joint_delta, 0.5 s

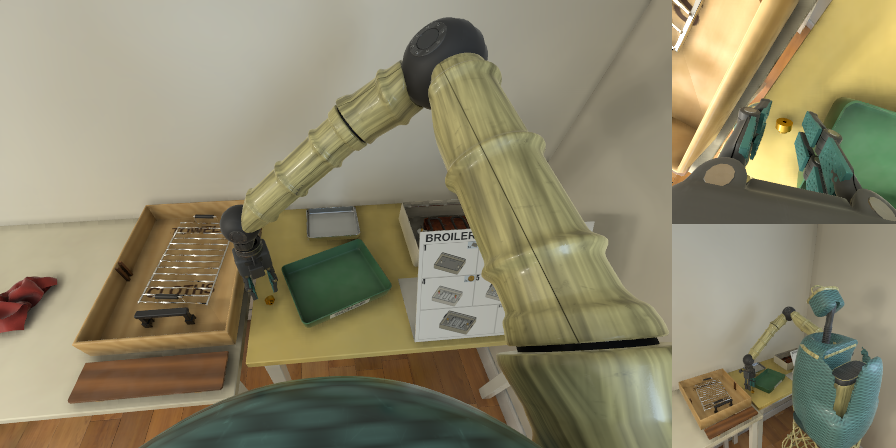R joints 109 -1 50 105 107 49 70, 564 167 65, -7 -3 -100, 36 -93 0, 43. Torso joints 776. Base. Head -4 47. Camera 129 -5 764, 68 -5 -73, -7 -100 0

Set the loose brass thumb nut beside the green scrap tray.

R471494483491470489451493 B500500500 E500501
